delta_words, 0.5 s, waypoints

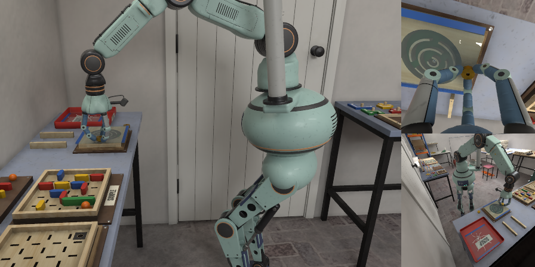R -335 408 1078, 0 100 1, -21 1 -98, 21, tips 0 -19 146, 17 9 147, -15 8 146. Base. Camera 457, 1 34 94, 100 -2 0

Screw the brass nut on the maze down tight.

R near 1 cw 63 tipleft 1 close 15t500508496i488497495m510495495 B500500500
